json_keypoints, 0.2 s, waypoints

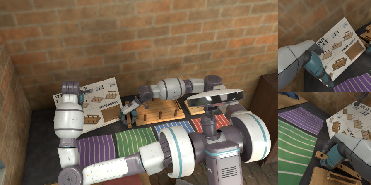R 593 323 30, -4 2 -100, 13 99 1, 21, tips 21 35 153, 30 77 154, 6 77 154. L 593 613 247, 0 0 -100, -100 0 0, 119, tips 21 14 152, 30 -130 154, 6 -130 154. Base. Camera -582 509 1261, 76 -17 -63, -22 -97 -1
{"right": {"points": [598.3, 321.5, 150.2, 590.7, 302.9, 30.1, 596.3, 343.7, 30.5], "thumb": [21.2, 35.5, 152.8], "index": [30.2, 76.7, 153.7], "middle": [5.6, 77.4, 154.0]}, "left": {"points": [593.5, 613.4, 366.9, 524.0, 613.4, 246.9, 663.0, 613.4, 246.9], "thumb": [21.4, 13.5, 151.9], "index": [29.9, -129.6, 153.6], "middle": [5.8, -130.1, 154.5]}, "base": [0.0, 0.0, 0.000]}

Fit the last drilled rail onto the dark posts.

{"right": {"points": [571.8, 324.4, 151.6, 566.5, 313.1, 31.5, 570.0, 339.3, 31.8], "thumb": [22.2, 49.3, 149.2], "index": [30.0, 69.6, 151.5], "middle": [5.8, 73.1, 152.7]}, "left": {"points": [593.4, 613.4, 366.9, 523.9, 613.4, 246.9, 662.9, 613.4, 246.9]}, "base": [0.1, 0.4, 0.000]}
